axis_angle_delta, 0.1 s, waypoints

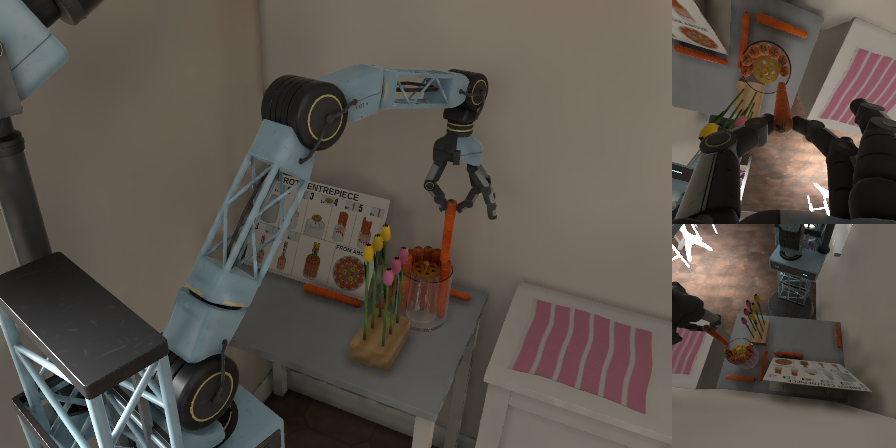R 806 -48 1123, -6 -7 -100, 50 -87 3, 16, tips 0 -21 175, 30 95 176, 0 18 177, -30 94 176. Base. Camera -316 -678 1806, 64 57 -51, 68 -74 2

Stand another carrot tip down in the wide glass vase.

position: 0.0 0.0 -4.0; rotation: 0.60 -0.80 0.04 1.2; gripper: 0.2; thumb: 0.0 1.1 -0.4; index: 0.0 0.0 0.0; middle: 0.0 -1.8 -0.7; ring: 0.0 0.0 0.0
base: 0.0 0.0 0.0
